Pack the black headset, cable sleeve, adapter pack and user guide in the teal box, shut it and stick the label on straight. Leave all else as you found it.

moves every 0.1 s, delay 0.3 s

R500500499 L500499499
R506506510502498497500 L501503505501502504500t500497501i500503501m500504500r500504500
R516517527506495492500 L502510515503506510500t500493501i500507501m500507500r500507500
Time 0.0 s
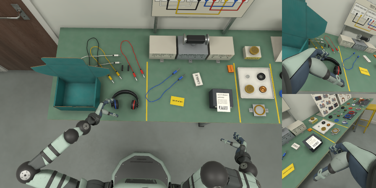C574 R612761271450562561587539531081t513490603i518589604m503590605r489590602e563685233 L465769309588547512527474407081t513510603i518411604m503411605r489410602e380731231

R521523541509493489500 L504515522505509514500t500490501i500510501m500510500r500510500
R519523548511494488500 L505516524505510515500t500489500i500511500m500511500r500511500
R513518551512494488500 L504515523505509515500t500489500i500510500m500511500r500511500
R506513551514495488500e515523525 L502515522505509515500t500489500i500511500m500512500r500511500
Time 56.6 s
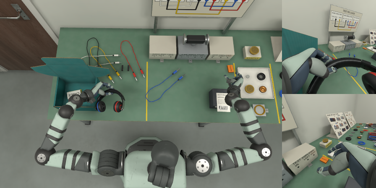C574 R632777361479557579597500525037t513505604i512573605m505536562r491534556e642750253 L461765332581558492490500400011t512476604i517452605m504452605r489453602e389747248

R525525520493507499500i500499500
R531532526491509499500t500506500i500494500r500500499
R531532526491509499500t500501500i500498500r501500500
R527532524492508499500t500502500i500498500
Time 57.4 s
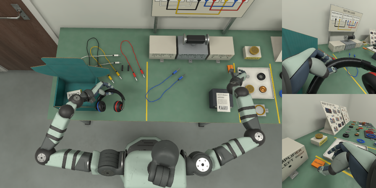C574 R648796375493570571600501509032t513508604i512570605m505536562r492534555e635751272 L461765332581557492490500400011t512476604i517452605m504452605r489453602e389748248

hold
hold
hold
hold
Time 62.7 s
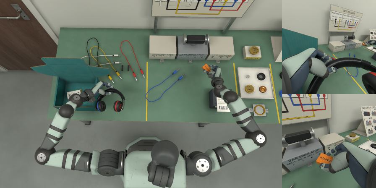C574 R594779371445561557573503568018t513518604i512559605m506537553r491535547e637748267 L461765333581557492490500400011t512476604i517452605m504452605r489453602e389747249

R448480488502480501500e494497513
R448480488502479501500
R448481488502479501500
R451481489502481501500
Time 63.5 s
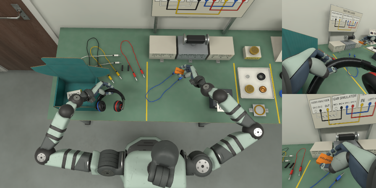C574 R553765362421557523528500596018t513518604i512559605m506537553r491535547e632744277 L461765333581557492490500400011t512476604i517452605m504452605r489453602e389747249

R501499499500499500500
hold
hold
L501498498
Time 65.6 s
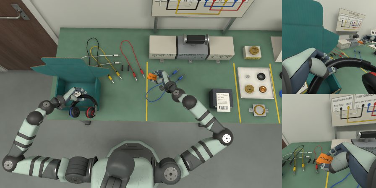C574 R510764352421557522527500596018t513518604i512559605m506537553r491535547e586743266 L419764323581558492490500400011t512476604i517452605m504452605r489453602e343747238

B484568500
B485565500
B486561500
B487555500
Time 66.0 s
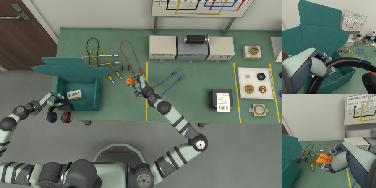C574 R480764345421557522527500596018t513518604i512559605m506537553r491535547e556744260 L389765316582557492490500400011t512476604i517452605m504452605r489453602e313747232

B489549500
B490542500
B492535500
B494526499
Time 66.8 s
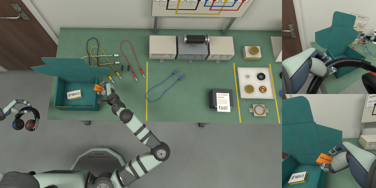C574 R442764336421557522527500596018t513518604i512559605m506537553r491535547e521744252 L350765307582557492490500401011t512476604i517452605m504452605r489453602e278747224

hold
hold
hold
hold
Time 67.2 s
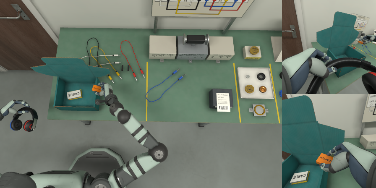C574 R442765336421557522527500596018t513518604i512559605m506537553r491535547e520744252 L350765307581558492490500401011t512476604i517452605m504452605r489453602e277747224

hold
hold
R482495501500494496500
R462490503500489491500
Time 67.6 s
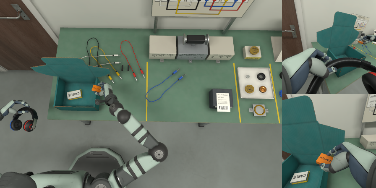C574 R441764336421557522527500596018t513518604i512559605m506537553r491535547e520744252 L350765307581557492490500400011t512476604i517452605m504452605r489453602e277747223

R452489504500487489500
R453493504499487489500
R454499503500487489500
R456505502500487489500e462489530
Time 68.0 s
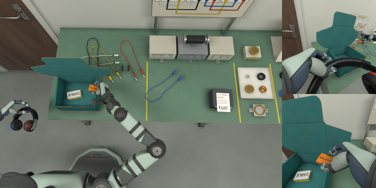C574 R431762337424563514517498599018t513518604i512559605m506537553r491535547e513738261 L350764307581558492490500400011t512476604i517452605m504452605r489453602e277747224

R457513502500487489500e461494528
R457520503500487490500e460497526
R456524503500487490500e457499524
R459523502500488491500
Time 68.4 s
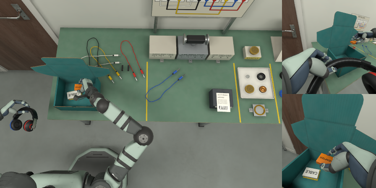C574 R412763338434575500498498600018t513518604i512559605m506537553r491535547e497733273 L350765307581557492490500400011t512476604i517452605m504452605r489453602e277747223

R475514500500493494500
R492504499
R502499499
hold
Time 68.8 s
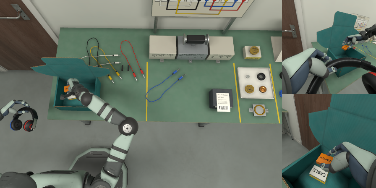C574 R395773339446584489480500598018t513518604i512559605m506537553r491535547e482732281 L349765307582557492490500400011t512476604i517452605m504452605r489453602e277747223

R501503499500500500500
R500518501501500494500
R500534503502500489500
R500543503502500491500
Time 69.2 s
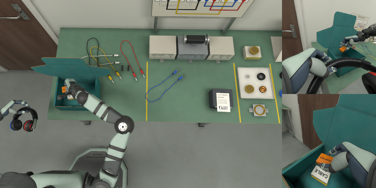C574 R394774339447584489479500598018t513518604i512559605m506537553r491535547e482732281 L350764307581557492490500401011t512476604i517452605m504452605r489453602e277747223

R500546501502500495500
R501541499501500498500e497524506
R502535498
R502529498
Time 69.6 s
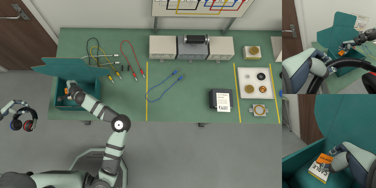C574 R394788341457590491479500598018t513518604i512559605m506537553r491535547e477737283 L349765307582557492490500400011t512476604i517452605m504452605r489453602e277747223

R501523499
R500513499
hold
hold
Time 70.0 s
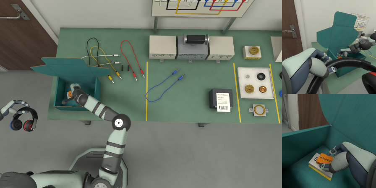C574 R394803341458590491479500598018t513518604i512559605m506537553r491535547e477744285 L350765307581557492490500400011t512476604i517452605m504452605r489453602e277747223

hold
Rt501509498i501492498
Rt499500500i500499500
Rt500499500i500501500
hold
Rt500499500i500501500
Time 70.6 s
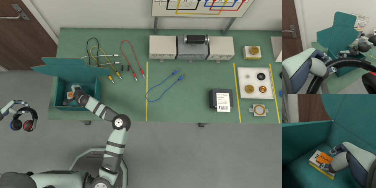C574 R394805341458590491479500598021t513516605i512560605m506537553r491535547e477745285 L350765307581557492490500400011t512476604i517452605m504452605r489453602e277747223

hold
Rt500495500i500505500 Lr502504499
Rt500495500i500508500m500499504r500499504
Rt500496500i501506500m500500505r500498505
Rm500500505r500498505
Rm500500505r500499504
Rm500500504r500500503
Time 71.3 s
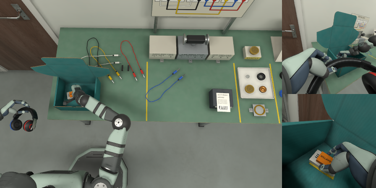C574 R394805341458590491479500598027t513512605i512566605m506537555r491535549e477745285 L350765307581557492490500400011t512476604i517452605m504452605r490453603e277747223

hold
Rm500500502
hold
Rr500500501
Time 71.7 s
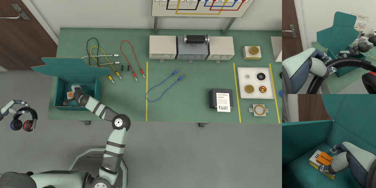C574 R394805341458590491479500598029t513511605i513568605m506537561r491533555e477745285 L350765307581557492490500400012t512476604i517452605m504452605r490453603e277747223

hold
hold
hold
R502499498
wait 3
R500484499
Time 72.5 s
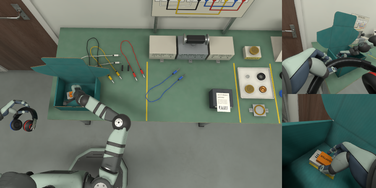C574 R394805341458590491479500598029t513511605i513568605m506537562r491534556e478745285 L350765307581557492490500400012t512476604i517452605m504452605r490453603e277747223

R500467500500500499500 L504498500
R500452500 L519493510502499501500
R500447499500500500500e497475496 L536488521504497502500
R502449497499500505500 L546485528505496503500
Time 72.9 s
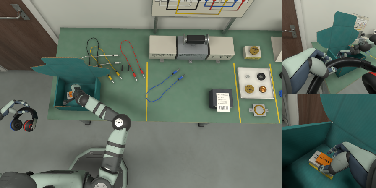C574 R394799341458591491479500598029t513511605i513568605m506537562r491534556e477741284 L350764308581557492490500400012t512476604i517452605m504452605r490453603e277747224

R506454495498500510500 L548486529505496503500
R515459494498503514500 L547489529505496504500
R523462494498506516500 L547493528505496505500
R532464494499509517500 L546499528505496507500
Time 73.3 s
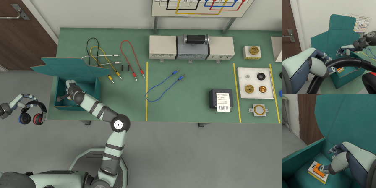C574 R394778340453588490479500598029t513511605i513568605m506537562r491534556e480732282 L366760319579561499494506400012t512476604i517452605m504452605r490453603e284730237

R538465494500510517500 L547504528505496509500
R543468495500512516500e541510476 L547509528505496511500e549480542
R545471495500513514500e537511474 L547512528505496512500e554484540
R547479495500514512500 L546515528505497512500
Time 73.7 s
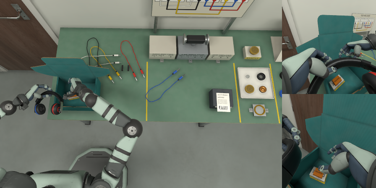C574 R406763338433574495491498600029t513511605i513568605m506537562r491534556e496733274 L384760331573568507498512401012t513476604i517452605m504452605r490453603e299717254

R550486494499514509500 L543514526505497512500
R554492494499515506500 L527509515503497508500
R552495494499515504500 L510502504
R532498494499511502500
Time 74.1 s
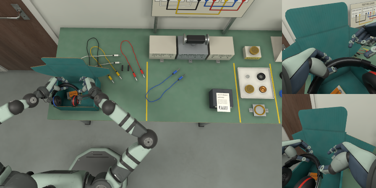C574 R425753337421561510511498599029t513511605i513568605m506537562r491534556e511736262 L403767343559579515500518402012t513476604i517452605m504452605r490453603e322711269

R509499497
hold
hold
R500500499
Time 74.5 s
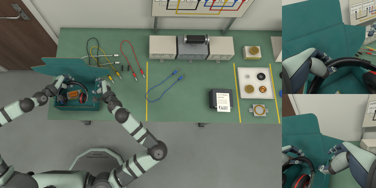C574 R440752336421557521526500597029t513511605i513568605m506537562r491534556e518738253 L406767344557580517501520402012t513476604i517452605m504452605r490454603e326710270

hold
R499499497 L499498498
hold
R498499498
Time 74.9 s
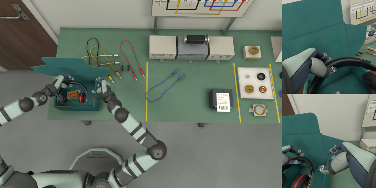C574 R440752336421558521526500597029t513511605i513568605m506537562r491534556e518738253 L406767345557581516501520402012t513476604i517452605m504452605r490454603e326711270

hold
hold
L499498498
L499506500499500503500
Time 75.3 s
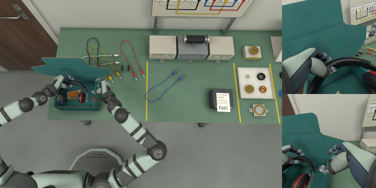C574 R440752336421558521526500597029t513511605i513568605m506537562r491534556e518738253 L405767345557580517501520402012t513476604i517452605m504452605r490454603e326711270

R499499499 L498521503497500508500
L499534504497501510500
L499539504498501508500
L499539502499500505500
L499538500
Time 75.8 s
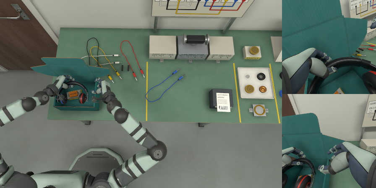C574 R440752336421558521526500597029t513511605i513568605m506537562r491534556e518738253 L405775346550586514499517401012t513476604i517452605m504452605r490454603e330712273

L499535499
L498531499
L498525499
L499521498
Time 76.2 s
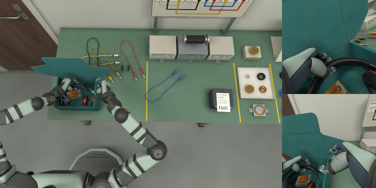C574 R440752336421558521526500597029t513511605i513568605m506537562r491534556e518738253 L405792347546588513498516401012t513476604i517452605m504452605r490454603e333719278

L499515498
hold
hold
L500498499
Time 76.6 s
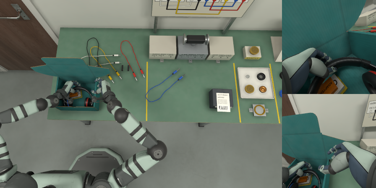C574 R440752336421558521526500597029t513511605i513568605m506537562r491534556e518738253 L405801347546588513498516401012t513476604i517452605m504452605r490454603e334724281

hold
Ri500501500
Rt500495501i501506501m499501510r500499504
Rt500487501i502514501m498508527r500501521
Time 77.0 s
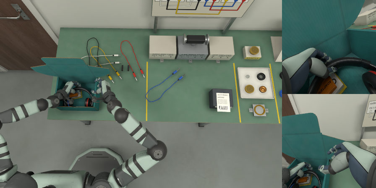C574 R440752336421558521526500597029t513511605i513568605m506537562r491534556e518738253 L405801347546588513498516401012t513476604i517452605m504452605r490454603e334724281

Rt500482499i504516500m498532540r499523542
Rt500484498i504515499m498550533r498546543
Ri503509498m500546517r498555526
Rm500523503r500534507
Rm500510499r500516498
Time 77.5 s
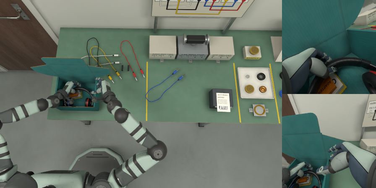C574 R440752336421558521526500597058t513497605i516582606m503552597r491540587e518738253 L405801347546588513498516401012t513476604i517452605m504452605r490454603e334724281

Rt500499500r500507498
L499499499t503481494i500511496m500503499r500502499
Lt501500500i500501500m500501500r500501500
Lt500501500i500499500m500499500r500499500
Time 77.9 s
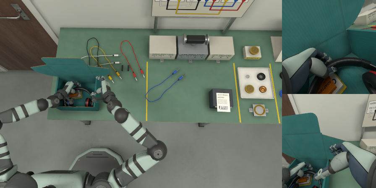C574 R440752336421558521526500597081t513490603i518589604m503587606r490585603e518738253 L405801347546588513498516401012t513476604i517452605m504452605r490454603e334724281

hold
Lt500499499i500498500m500498500r500498500
Lt500499499m500498500r500498500
Lt500503499i500494500m500495500r500494500
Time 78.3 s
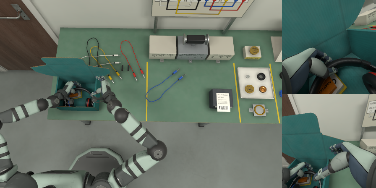C574 R440752336421558521526500597081t512489603i518589604m503589605r489590602e518738253 L405801347546588513498516401016t513480605i517451605m503451605r490453603e334724281

Lt500505500i500491500m500491500r500492499
Lm500491500r500489500
Lt500501501m500494500
Lt500498500i500498500
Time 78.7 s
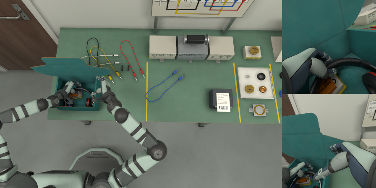C574 R440752336421558521526500597081t513490603i518589604m503589605r489590602e518738253 L405801347546588513498516401020t513481604i517448605m503448605r490449603e334724281

Li500499500
R497490496501504501500t500505501i500497501m500497500r500496500 L499491499t500498500e499498499
R494475492502511503500t500506501i500493501m500493500r500494500 L499476499500500501500e498490495
R492463489503517504500t500506501i500490501m500490500 L499460499r499500500
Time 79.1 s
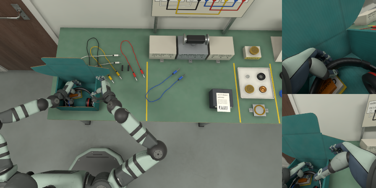C574 R440752336421558521526500597081t513490603i518589604m503589605r489590602e518738253 L405801347546588513498516401029t513482604i517441605m503440605r490440603e334724281

R490458487503519504500i500497500m500495500r500494500 L499449498
R490459489503519504500m500495500r500495500 L499446497500500498500
R491463493502519504500i500500499m500498500 L499448496501500495500
R491466498502519504500t500500501i500499500r500498500e468457507 L495455490502499491500t500503500i500496500m500497500r500496500
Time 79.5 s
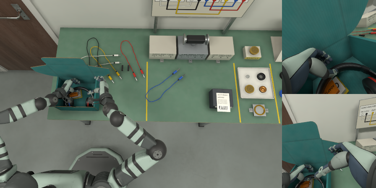C574 R438739333424552539545499589072t512495604i518579606m503581605r489583602e515729255 L405787347545588513498516401028t513481605i517441605m503440605r489440603e333716277

R490469503503519504500t500513502i500490501m500495500e464453502 L490463480504497487500t500507500i500493500m500493500r500493500
R489472508503519504500t500501500i500499500m500499500e459454500 L484470468504495486500t500510500i500490500m500490500r500490500
R489477513503520504500t500501499e454460500 L478474457504493487500t500512500i500489500m500489500r500489499
R490482519503520504500m500502500e449465501 L475477453503492488500t500512500i500488500m500489500r500489499
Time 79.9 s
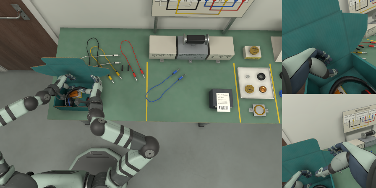C574 R435726332433547557565500576071t513496605i518580606m503579605r489580602e503712257 L404770344553583515500518402031t513482605i517439605m503439605r489438603e325709269

R491486525503519504500t500499499e446472503 L473479454503491489500t500510500i500490500m500490500r500490500
R492488530502519504500t500506501i500496500m500498500e442478505 L471481460502490491500i500494500
R492491532502519504500t501519501i500488501m500494500e438485506 L468484468501488492500
R493493533503518504500t500499500i500501500m501500500e438493507 L464488477500487492500
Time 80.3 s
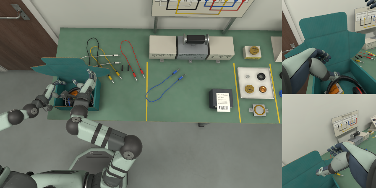C574 R431717339449541576583502555066t512499605i518579606m503578605r490579602e482697257 L395759328565571526514522404057t513495605i517425605m503426606r489425602e309707256

R494495533503515503500t500495499m500503500e442502509 L460491486499485493500
R496500534502511502500i500507499m500504500e451508511 L455494494498483494500e480509478
R499505534e467514515 L452496502498482496500e480516486
R501506526 L451498508497481496500e482518491
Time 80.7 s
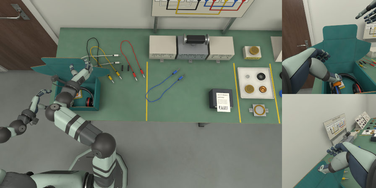C574 R429713354468536588595505532054t513508606i518574606m503575605r490579602e457693259 L381752316568562539534521408066t513500605i517421605m503421605r489421603e299707243

R503504512 L451500512496481496500e485519495
L452500515497482496500e488517496
R502499497 L454501518498483497500e493512499
L458502524498484497500e497508504
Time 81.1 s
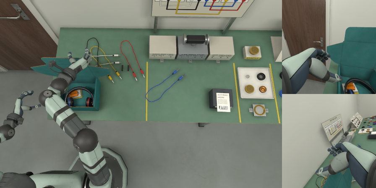C574 R427715367474535590596506526066t513500605i518578605m503578605r490579602e448698263 L358751319558559555561514422066t513500605i517421605m503421605r489421603e291714237

L463504530498485496500e501505510
L467505536499487496500
L472506541500488497500
L475508545500490497500
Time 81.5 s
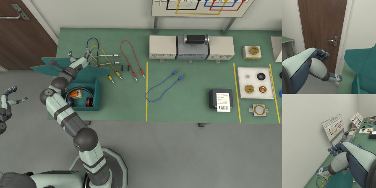C574 R427715366474534590596506526066t513500605i518578605m503578605r490579602e448698263 L341752327549558565576508435066t513500605i517421605m503421605r489421603e289718238

L478508549500491497500
L480508551501492497500
L481508552501492497500
L486506540501494498500
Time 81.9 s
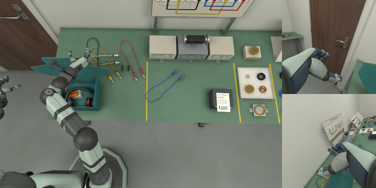C574 R428715366474534590596506526066t513500605i518578605m503578605r490579602e449698263 L329755346541557571586503448066t513500605i517421605m503421605r489421603e293718247

L494502519501497499500
hold
R501498497 L501498497
hold
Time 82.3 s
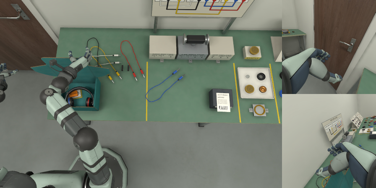C574 R428715367474534590596506526066t513500605i518578605m503578605r490579602e449697263 L321759365536555575590500457066t513500605i517421605m503421605r489421603e300719257

hold
hold
L502499500
R502500499 L503499500
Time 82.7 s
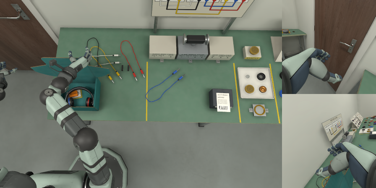C574 R427715366474534590596506526066t513500605i518578605m503578605r490579602e448698263 L321758365536555576590500457066t513500605i517421605m503421605r489421603e300719257

R503500500
hold
R502500499
hold
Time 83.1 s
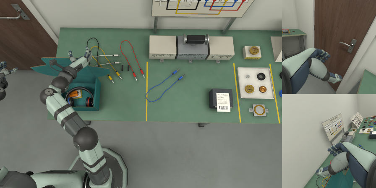C574 R428715367474534590596506526066t513500605i518578605m503578605r490579602e449698264 L321759365536555576590500457066t513500605i517421605m503421605r489421603e300719257

hold
R501507495501501501500
R501519491
R501521485501501505500
